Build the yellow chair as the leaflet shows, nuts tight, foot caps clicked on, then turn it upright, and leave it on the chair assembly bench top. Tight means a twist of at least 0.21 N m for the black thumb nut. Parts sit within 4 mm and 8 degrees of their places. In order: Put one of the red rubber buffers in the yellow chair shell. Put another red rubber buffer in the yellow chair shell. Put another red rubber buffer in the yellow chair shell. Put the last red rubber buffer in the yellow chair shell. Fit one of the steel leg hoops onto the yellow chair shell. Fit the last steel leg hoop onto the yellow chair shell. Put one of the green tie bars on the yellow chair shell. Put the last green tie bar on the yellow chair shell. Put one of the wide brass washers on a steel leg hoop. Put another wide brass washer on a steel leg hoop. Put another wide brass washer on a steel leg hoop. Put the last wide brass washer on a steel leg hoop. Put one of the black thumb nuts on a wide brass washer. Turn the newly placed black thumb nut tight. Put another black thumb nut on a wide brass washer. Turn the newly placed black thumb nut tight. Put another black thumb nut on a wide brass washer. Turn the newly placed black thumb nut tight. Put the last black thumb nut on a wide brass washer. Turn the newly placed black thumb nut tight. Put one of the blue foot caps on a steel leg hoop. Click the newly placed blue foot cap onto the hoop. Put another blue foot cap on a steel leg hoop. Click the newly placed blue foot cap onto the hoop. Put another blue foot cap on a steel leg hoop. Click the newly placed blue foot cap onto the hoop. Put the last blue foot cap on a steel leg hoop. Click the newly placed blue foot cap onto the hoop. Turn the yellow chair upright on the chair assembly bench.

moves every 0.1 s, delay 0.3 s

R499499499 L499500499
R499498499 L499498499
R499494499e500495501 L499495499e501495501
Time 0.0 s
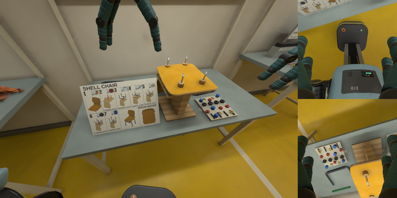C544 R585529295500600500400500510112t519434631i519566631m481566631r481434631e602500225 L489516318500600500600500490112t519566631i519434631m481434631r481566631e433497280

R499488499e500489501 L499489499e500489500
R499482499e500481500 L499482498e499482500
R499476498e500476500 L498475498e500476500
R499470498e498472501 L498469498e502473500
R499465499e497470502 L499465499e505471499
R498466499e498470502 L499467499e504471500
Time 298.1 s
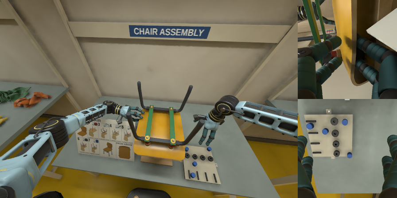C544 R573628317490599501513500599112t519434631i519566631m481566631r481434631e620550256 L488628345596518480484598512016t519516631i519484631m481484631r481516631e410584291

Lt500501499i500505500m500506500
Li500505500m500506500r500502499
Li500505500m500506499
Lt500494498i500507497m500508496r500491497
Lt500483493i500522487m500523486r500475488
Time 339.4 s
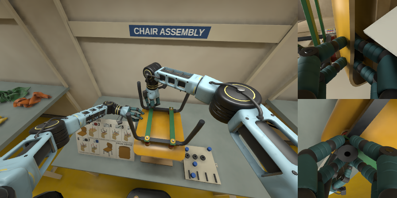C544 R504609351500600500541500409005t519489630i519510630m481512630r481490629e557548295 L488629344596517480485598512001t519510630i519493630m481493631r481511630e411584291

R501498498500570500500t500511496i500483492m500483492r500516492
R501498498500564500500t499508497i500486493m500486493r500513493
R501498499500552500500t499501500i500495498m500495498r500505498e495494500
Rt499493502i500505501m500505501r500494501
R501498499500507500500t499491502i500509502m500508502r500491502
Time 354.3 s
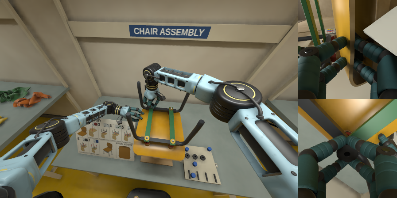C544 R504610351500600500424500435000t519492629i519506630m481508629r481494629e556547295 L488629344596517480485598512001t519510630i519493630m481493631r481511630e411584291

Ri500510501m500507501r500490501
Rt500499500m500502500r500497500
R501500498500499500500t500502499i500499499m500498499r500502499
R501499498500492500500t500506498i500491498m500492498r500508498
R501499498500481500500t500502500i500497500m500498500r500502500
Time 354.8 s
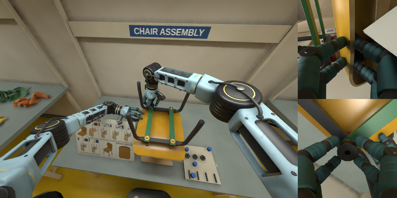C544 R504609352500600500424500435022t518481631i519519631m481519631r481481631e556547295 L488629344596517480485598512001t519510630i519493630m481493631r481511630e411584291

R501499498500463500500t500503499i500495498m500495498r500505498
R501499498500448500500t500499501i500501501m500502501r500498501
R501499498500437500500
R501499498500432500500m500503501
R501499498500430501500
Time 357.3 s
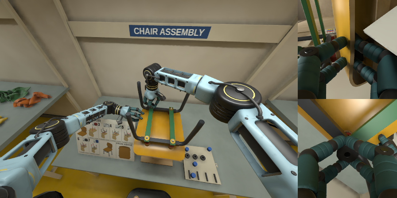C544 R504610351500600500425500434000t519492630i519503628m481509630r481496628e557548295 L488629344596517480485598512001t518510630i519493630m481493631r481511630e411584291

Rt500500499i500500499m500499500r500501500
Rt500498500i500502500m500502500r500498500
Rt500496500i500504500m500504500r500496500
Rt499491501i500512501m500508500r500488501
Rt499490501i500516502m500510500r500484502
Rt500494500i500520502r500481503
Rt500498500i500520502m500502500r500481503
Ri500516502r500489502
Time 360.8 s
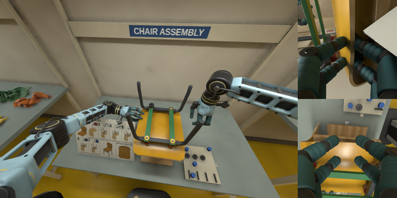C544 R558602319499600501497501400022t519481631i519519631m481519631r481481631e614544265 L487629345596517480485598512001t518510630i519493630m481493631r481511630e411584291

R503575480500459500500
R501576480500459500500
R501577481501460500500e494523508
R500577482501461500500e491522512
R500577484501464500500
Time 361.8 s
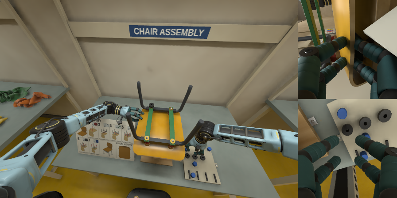C544 R567660305500600499588499452022t519481631i519519631m481519631r481481631e615562263 L488629345596517480485598512001t518510630i519493630m481493631r481511630e411584291

R500515499501496500500
hold
hold
hold
hold
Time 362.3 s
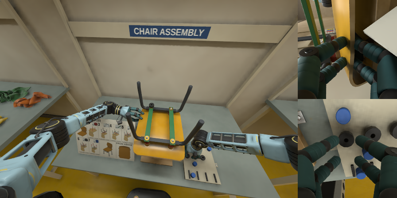C544 R567678304500600499595500470022t519481631i519519631m481519631r481481631e610571268 L488629345596517480485598512001t518510630i519493630m481493631r481511630e411584291

hold
hold
hold
R500499500
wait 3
R499508499
R499516499
R498521498
R499522498
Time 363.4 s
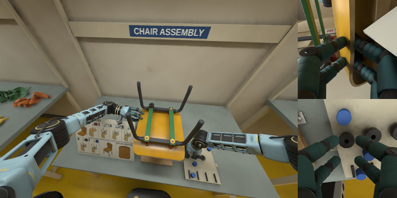C544 R567678304500600500596500470022t519481631i519519631m481519631r481481631e609571268 L488629345596517480485598512001t518510630i519493630m481493631r481511630e411584291

R499520498
R500518499
R500512499
hold
hold
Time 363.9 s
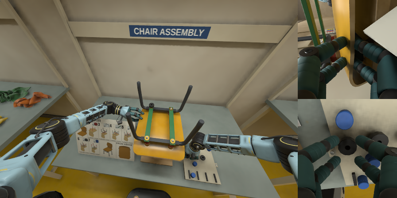C544 R566686304500600499596500470022t519481631i519519631m481519631r481481631e606575269 L488629345596517480485598512001t518510630i519493630m481493631r481511630e411584291

Rt500504500i500495500m500496500r500505500
hold
Rt500504500m500496500r500505500 Lt501474483i499531479m499534476
Rt500504500i500495500m500496500r500505500
Rt500504500i500495500m500496500r500505500 Li499531479m499533477
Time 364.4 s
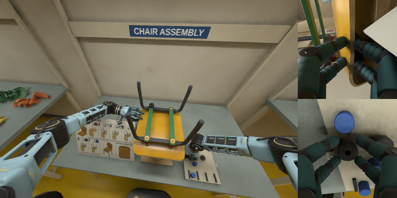C544 R566689304500600500596500470022t519481631i519519631m481519631r481481631e605577270 L488629345596517480485598512001t518510630i519493630m481493631r481511630e411584291

Rt500504500i500501500m500496500r500501500
Rt500504500i500501500m500496500
Rt500505500m500501500 Li499531479m499534476
Rt500501499i500496499m500497499r500505498
Rt500505498i500488496m500490496r500513495
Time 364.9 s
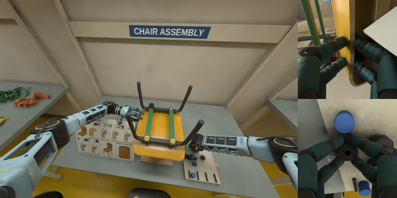C544 R566689304500600500596500470008t519488631i519513631m481513631r481487632e605577270 L488629345596517480485598512001t519510630i519493630m481493631r481511630e411584291

Rt500507496i500484493m500485493r500516493 Li499531479m499533477
Ri500486494m500486494r500514494
Rm500488495
Ri500488495
Rm500490496
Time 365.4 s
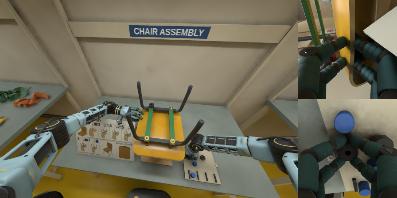C544 R566689304500600500596500470003t519492630i519511631m481511630r481489631e605577270 L488629345596517480485598512001t519510630i519493630m481493631r481511630e411584291

Rm500491496
hold
hold
R500489499
R500477499e508486499
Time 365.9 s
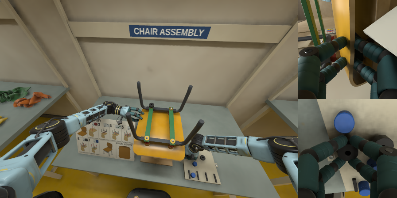C544 R566689304500600500596500470002t519493629i519511630m481509630r481489631e605577270 L488629345596517480485598512001t519510630i519493630m481493631r481511630e411584291

R501462500500501500500e514477496
R502452502500502500500i500487494m500489495r500514494e517472493
R505442506500505500500t499507497i500485493m500487494r500516492e520470488
R508434510500507500500t499508496i500483492m500485493r500518491e520468486
R510429514500510500500m500484492r500519490e519469484
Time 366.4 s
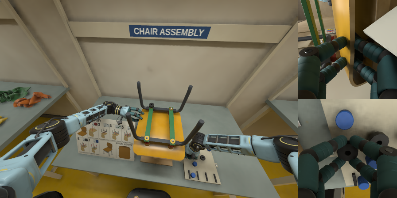C544 R566683304500600500595500470002t519492629i519511630m481509630r481489631e607574269 L488629345596517480485598512001t519510630i519493630m481493631r481511630e411584291

R510426515499511500500r500519491e517468484
R508425515499512500500e514470485
R506424513499512500500
R501423510499511500500
R496422507499511500500
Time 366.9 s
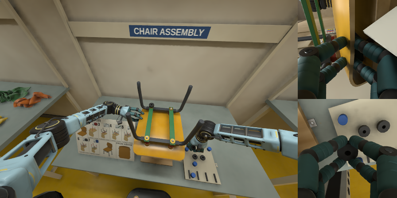C544 R569661308500600501593500462001t519493629i519510630m481509630r481490630e615561263 L488629345596517480485598512001t519510630i519493630m481493631r481511630e411584291

R492422505499511500500t499508496i500484492r500516492
R489422503499511500500
R483424503499511500500e496474505
R474428504499511500500
R460438506500511500500
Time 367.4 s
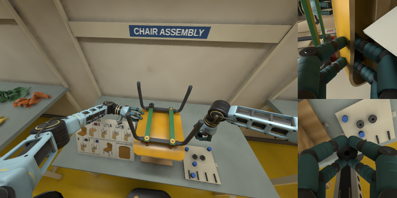C544 R570628313500600501585500447000t520494629i519508629m481507629r481493629e619552258 L487629345596517480485598512001t519510630i519493630m481493631r481511630e411585291

R446451507499511500500
R435467508499511500500
R428481508499510500500
R424492508500510500500
R423497508501509501500
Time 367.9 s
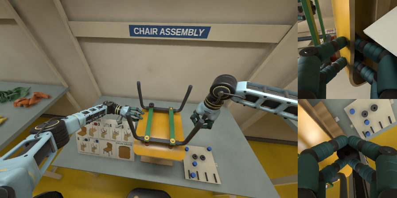C544 R561603315500600501577500436000t520494629i519508629m481507629r481493629e615542263 L487629345596517480485598512001t519510630i519493630m481493631r481511630e410584291

R422501505501509501500e442493541
R423503500501509501500e439494536
R425507492501509501500
R430510485501509501500
R443512482501507501500
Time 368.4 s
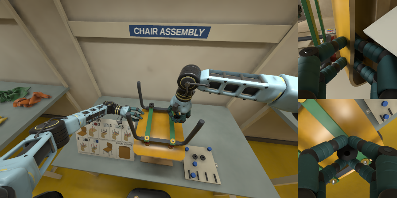C544 R530597319501600500566499425000t520494629i519508629m481507629r481493629e596537282 L488629345596517480485598512001t519510630i519493630m481493631r481511630e411584291

R457511482500505501500
R474508487
R488504492500502501500
R496501496t499504499i500491496m500492497r500510496
hold
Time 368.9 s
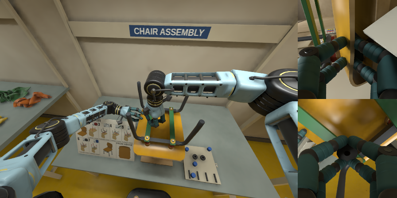C544 R504601316501600500558499419000t520494629i519508629m481507629r481493629e576537291 L488629345596517480485598512001t519510630i519493630m481493631r481511630e411584291

hold
Rt499505498i500490496m500491496r500511495
R500500495
R498501487
R496502479
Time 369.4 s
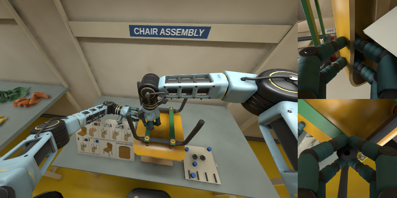C544 R500602314500600500557499417000t520493629i519508630m481507629r481492630e573537292 L488629345596517480485598512001t519510630i519493630m481493631r481511630e411584291

R494503472
R494503472
R495503475
R496504481
R498504487 Lt499474483m500534476r500459462
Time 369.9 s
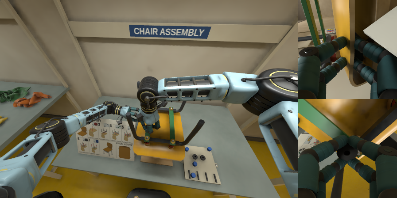C544 R500603310500600500557500418000t520493629i519509630m481507629r481492630e573537292 L488629345596517480485598512001t519510630i519493630m481493631r481511630e411584291

R499505492
R500505495
R500506497
R500506498
R501507499
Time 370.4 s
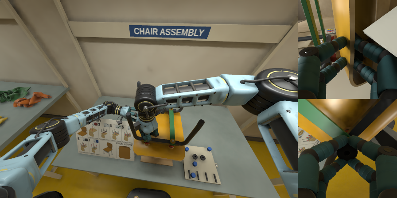C544 R497605302500600500556500417000t520493629i519509630m481507629r481492630e572537292 L488629345596517480485598512001t518510630i519493630m481493631r481511630e411584291

R501507499
R501506499
hold
Rt499506498
Rt499507497i500487494m500489495r500513494
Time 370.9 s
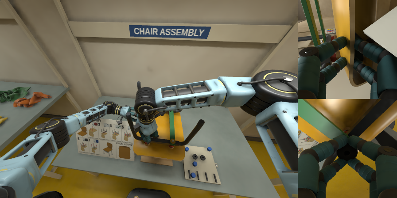C544 R497607302500600500557499418000t520493629i519509630m481507629r481492630e572538293 L488629345596517480485598512001t518510630i519493630m481493631r481511630e411584291

Rt499508497i500486493m500487494r500515493
Rt499509496i500484492m500485493r500517492
R501501499500501500500t498512494i500479489m500481489r500521488
R501501499500509500500t498519488i500468478m500470479r500531477
R501501499500520500500t498523485i500464473m500466474r500535472
R501500499501537500500
R501500500501553500500r500533474e498493499
R501500500500563500500
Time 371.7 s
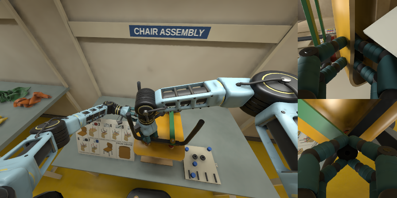C544 R497608302500600500555500417000t520495629i519508630m481506629r481494629e572539293 L488629345596517480485598512001t518510630i519493630m481493631r481511630e411585292

R502500500500569501500
R502500500500570500500
R502500500500569500500
R502500500500559500500
R502500500501545500500t498521487m500469476r500532475
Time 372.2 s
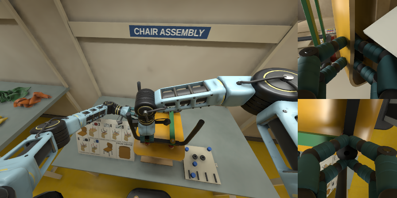C544 R497608302500600500492500400000t521496628i519507629m481504628r481497628e571537293 L488629345596517480485598512001t518510630i519493630m481493631r481511630e411585292

R502500500501528500500t499514492i500474483m500478485r500523484
Rt499500499i500492496m500496497r500504497
Rt499489502i500507501m500511502r500489502
Rt498487503i500509502m500513503r500487503
R502500500t498487503i500510502m500514503r500486503
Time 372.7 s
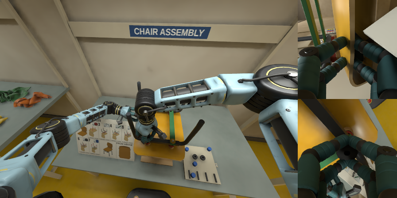C544 R497608302500600500427500432000t521496628i519508630m481504628r481496628e571534292 L488629345596517480485598512001t518510630i519493630m481493631r481511630e411585292

Rt498493501i500508501m500511502r500489502
Rt499499500i500506501m500506501r500497500
R500499498500499500500t500502500i500501500m500499500r500501500
R500499498500491500500i500498500
R501499498500481500500m500497500r500502500
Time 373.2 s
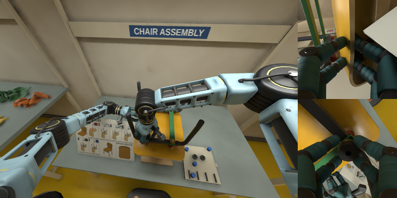C544 R497608302500600500424500435018t519482631i519516631m481517631r481483631e571534292 L488629345596517480485598512001t518510630i519493630m481493631r481511630e411585291

R501500499500463500500
R501500499500448500500i500499500e501505501
R501499499500437500500
R501499499500432500500
R501499499500431500500
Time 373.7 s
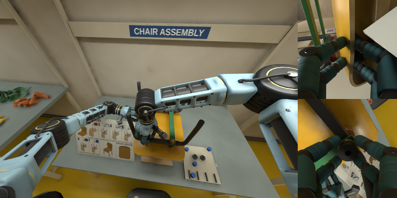C544 R497608302500600500436500423018t519483631i519517631m481517631r481483631e571535292 L488629345596517480485598512001t518510630i519493630m481493631r481511630e411585291

R501500498500432500500t500505500i500495500m500495500r500506500
R501499499500442500500
R501499498500457501500t500505500i500495500m500495500
R501499499500482501500t500504498i500493497m500493497r500507497
R501500499500506500500t500508496i500485493m500485493r500515493
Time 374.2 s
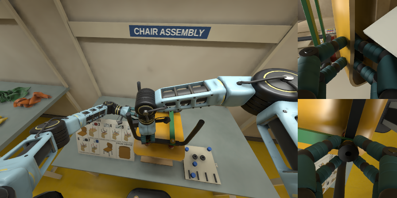C544 R497608302500600500519500402015t519484631i519516631m481516631r481484631e571537293 L488629345596517480485598512001t518510630i519493630m481493631r481511630e411585291

R501500499500532500500t500500501i500497499m500498499r500502499
R501499499500551500500t500500501i500497500m500496499r500504499
R501499499501563500500t500504498i500493497m500490496r500509496e498490498
R501499499500569500500t500509496i500486494m500484493r500515494
R500499499500570500500t500506497i500489495m500487495r500512495
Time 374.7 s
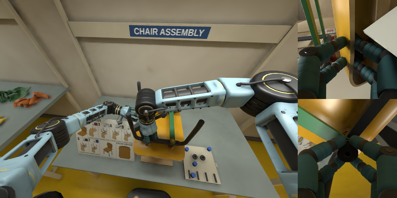C544 R497608302500600500542500409004t519490630i519511630m481512631r481489631e572539293 L488629345596517480485598512001t518510630i519493630m481493631r481511630e411585291

R500499499500568500500t500503498i500493497m500491496r500508496
R500499499500558500500t500501500i500498499m500497499r500502499
R500499500500543500500t500499500i500501500m500501500r500499500
R501499500500519500500t500497500i500503500m500503500r500497500
R501499500500495500500t500496500i500504500m500504500r500496500
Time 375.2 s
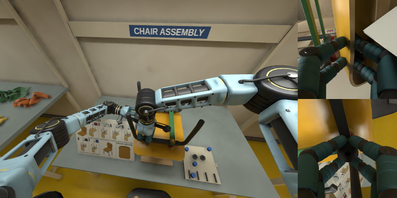C544 R497608302500600500455500410003t519491630i519510630m481512631r481489631e571535292 L488629345596517480485598512001t518510630i519493630m481493631r481511630e411584291

R500499499500469500500
R500499499500449500500
R500500498500437500500
R501500499500432500500
R501500498500430500500
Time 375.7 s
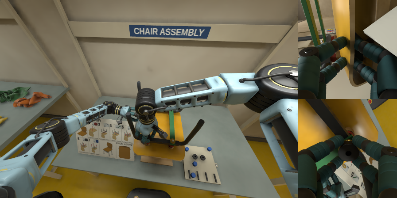C544 R497608302500600500436500423012t519487630i519515631m481516631r481485631e571534292 L488629345596517480485598512001t518510630i519493630m481493631r481511630e411584291

R501500498500432500500t499503501i500496500m500495500r500504500
R501499498501442501500e501505501
R501499499501457501500i500496500m500495500r500504500
R501499499500482500500t500502499i500496499m500495499r500504499
R501500499500506500500t500507497i500489496m500489496r500511496
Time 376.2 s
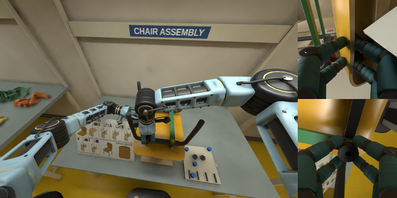C544 R497608302500600499520499402012t519487630i519515631m481516631r481485631e571538293 L488629345596517480485598512001t518510630i519493630m481493631r481511630e411584291

R501500499500532500500t500510496i500485494m500485493r500515494
R501499499500551500500t500508497i500488495m500486494r500512495
R501499499500563500500t500505498i500491496m500489495r500509496
R501499499500568500500t500503499i500494498m500492497r500507498e498491498
R501499499500570500500t500501499i500496498m500494497r500505498
